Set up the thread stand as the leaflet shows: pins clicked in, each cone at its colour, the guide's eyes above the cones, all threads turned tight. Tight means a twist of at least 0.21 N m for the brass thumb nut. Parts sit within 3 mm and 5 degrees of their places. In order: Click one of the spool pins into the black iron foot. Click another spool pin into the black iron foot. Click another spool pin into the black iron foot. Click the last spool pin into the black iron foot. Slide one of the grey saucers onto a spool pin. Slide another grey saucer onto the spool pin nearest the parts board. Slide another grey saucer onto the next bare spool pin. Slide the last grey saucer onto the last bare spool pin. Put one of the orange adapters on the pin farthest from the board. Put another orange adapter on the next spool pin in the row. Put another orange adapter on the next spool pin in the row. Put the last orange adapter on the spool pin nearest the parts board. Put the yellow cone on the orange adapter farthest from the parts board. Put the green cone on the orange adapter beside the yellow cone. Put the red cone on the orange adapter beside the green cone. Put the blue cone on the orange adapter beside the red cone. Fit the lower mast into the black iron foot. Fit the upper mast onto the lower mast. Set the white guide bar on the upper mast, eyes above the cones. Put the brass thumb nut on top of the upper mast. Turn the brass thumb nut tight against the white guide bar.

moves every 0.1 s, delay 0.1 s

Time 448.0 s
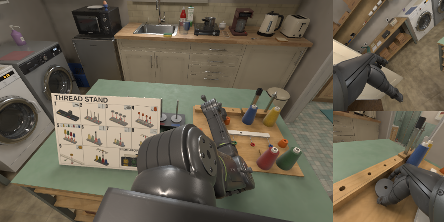C542 R563649405489590541596500527035t513505605i513569605m505537562r492534555l482533550e548612304 L397537205500600500599500484081t513510603i518411604m503410605r489410602l476412586e456498134 E420542

Rt501523498i502481497m500500497l501500498
R500497499t500519498i502483497m500500497r500500498l501500498
R499493498500499500500t500514499i501487499r500500498
R495486496500496500500t500508500i500493500m500500497r500500498l500500498
R490480493500492500500t500501500i500499500r500500498l500500498e512494490
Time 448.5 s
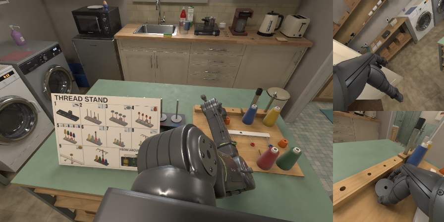C542 R563648404488591541596500527033t513506605i513569605m505537557r492534551l483533546e548612304 L397536205500600500599500484081t513510603i518411604m503410605r489410602l476412586e456498134 E420542

R483474489500486500500t500502500i500497500m500501500r500501499l500501499
R478470485500481500500t501507500i501493500m500500502r500501501l500501501
R475467482500478500500t501513499i501487498m500500501r499501500l500501501
R473466481500476500500t502520498i502481497m500500499r499501499l500501499
R472467481500475500500t501518498i501483497m500500498
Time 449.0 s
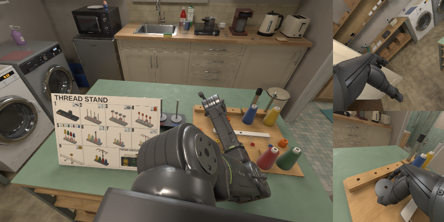C542 R555637399480591537588499548034t513506605i513568605m505537557r492535550l482534546e555609298 L397536205500600500599500484081t513510603i518411604m503410605r489410602l476412586e456498134 E420542

R471467481500475501500t501513499i501488499m500500498r500501498
R471467482500475501500t500509499i500491499m500500498r500501498l500500498
R471466482500475501500t500507500i500494500
R471467482499475501500t500505500i500495500l501500500
R471467482499475501500t501504500i501497500m500500502r500499502l501499502e519476493
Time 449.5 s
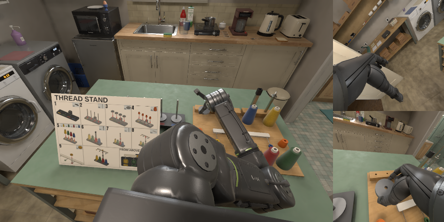C542 R543623391468591528565499576034t513506604i512569605m505537554r491536548l482535543e562603291 L397536205500600500599500484081t513510603i518411604m503410605r489410602l476412586e456498134 E420542

R470468482500475501500t501503500m500500503r500499503
R469469484500475500500t500503500i500497500m500500504r500499503l500499503
R466474487500475500500i500497500r500499502
R463479492500475501500t499504500i500496500
R459487497500475501500t500506500i501494499e497500518
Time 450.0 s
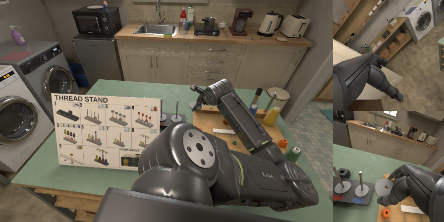C542 R529611384461591515535499594035t513505604i512570605m505537558r492534551l482533547e569594289 L397537205500600500599500484081t513510603i518411604m503410605r489410602l476412586e456498134 E420542

R456493502500475501500m500500499l500500499e492507524
R453497504500475501500r500501499e490507529
R453499505500475500500t501505500i500496500e492501531
R452499505500475500500t501504500i500497500
R452499505500476500500t501503500i500498500m500500501r500500501l501500501
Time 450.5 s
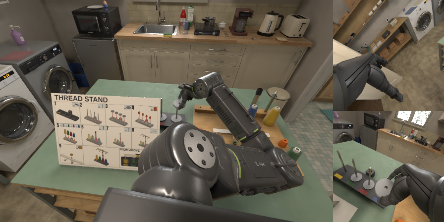C542 R510608384458591500499500600035t513505604i513569605m505537557r492535551l482533546e567595299 L397536205500600500599500484081t513510603i518411604m503410605r489410602l476412586e456498134 E420542

R452499506500476501500t500502500m500500502r500499502
R453499506500476501500l500500502
R455499509500476501500m500500502r500499502
R456499513500476500500l500500501
R459499520500476500500
